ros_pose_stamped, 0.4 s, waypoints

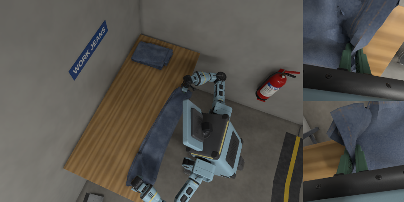R 410 -418 853, -1 -1 -100, 0 100 -1, 9. L 486 510 850, 5 0 -100, 0 100 0, 10. Base. Camera 352 558 2562, 16 -40 -90, -92 -39 0
right_pose: {position: {x: 0.4100, y: -0.4181, z: 0.8532}, orientation: {x: -0.002, y: -1.000, z: 0.007, w: 0.004}}
right_gripper: {position: 0.0092}
left_pose: {position: {x: 0.4858, y: 0.5102, z: 0.8499}, orientation: {x: 0.002, y: 1.000, z: 0.002, w: 0.027}}
left_gripper: {position: 0.0102}
base: {forward: 0.0000, left: 0.0000, turn_left: 0.000}

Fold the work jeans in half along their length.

right_pose: {position: {x: 0.4127, y: -0.4028, z: 0.8881}, orientation: {x: -0.003, y: -1.000, z: 0.003, w: 0.005}}
right_gripper: {position: 0.0055}
left_pose: {position: {x: 0.4873, y: 0.5060, z: 0.8411}, orientation: {x: 0.002, y: 1.000, z: 0.008, w: 0.025}}
left_gripper: {position: 0.0055}
base: {forward: 0.0005, left: 0.0000, turn_left: 0.000}
